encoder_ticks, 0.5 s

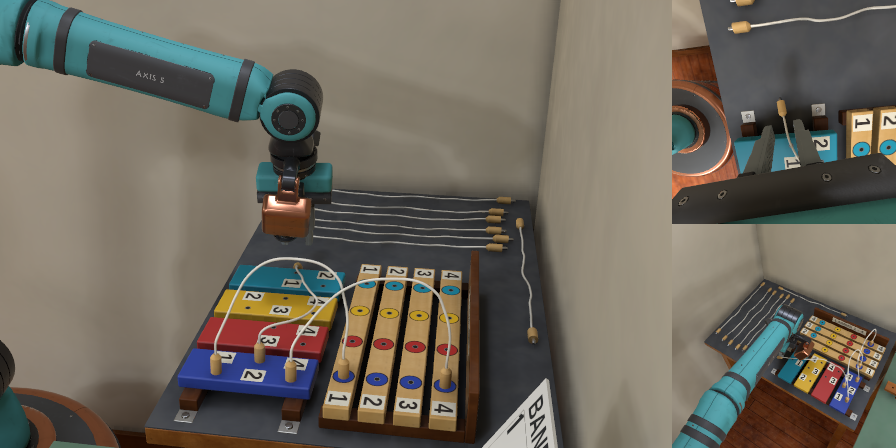R joints 32 -1 108 8 74 89, 565 -274 80, 7 12 -99, 84 -54 0, 27. Base. Camera 45 -1278 642, 46 78 -43, 86 -51 0
2408,2033,3274,2144,2885,3057,27,0,0,2048

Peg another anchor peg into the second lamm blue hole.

2398,2048,3323,2164,2821,3045,27,0,0,2048
